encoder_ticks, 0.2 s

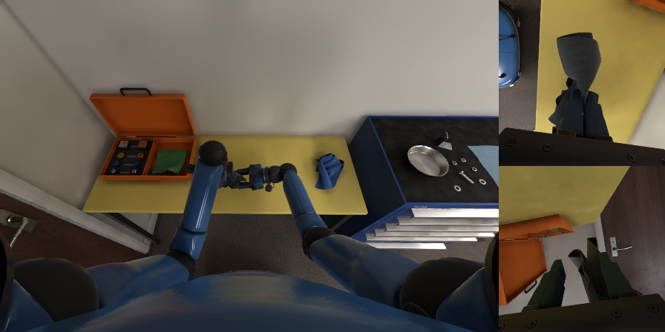R joints -9 17 59 77 -78 -102, 517 65 128, 0 96 -27, -100 0 0, 50. L joints -18 8 113 -4 -108 -74, 496 101 202, 25 0 -97, 97 0 25, 7. Torso joints 774. Base. Head 0 57. Camera 100 0 887, 54 0 -84, 0 -100 0
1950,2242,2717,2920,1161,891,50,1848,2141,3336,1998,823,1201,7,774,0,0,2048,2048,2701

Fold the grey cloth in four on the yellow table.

1948,2240,2730,2918,1160,903,50,1848,2141,3336,1998,822,1201,0,774,0,0,2048,2048,2701
